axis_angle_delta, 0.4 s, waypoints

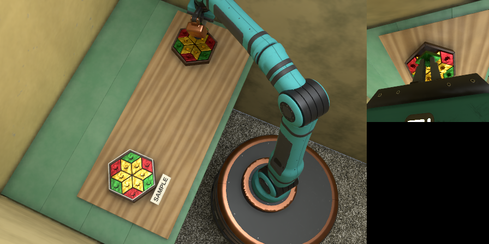R 632 -351 94, 0 0 -100, -100 -9 0, 13. Camera 300 489 1403, 14 -31 -94, -89 -46 2

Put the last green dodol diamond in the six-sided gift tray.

position: 0.2 -0.6 -1.4; rotation: -0.52 0.05 0.85 0.6; gripper: 1.0
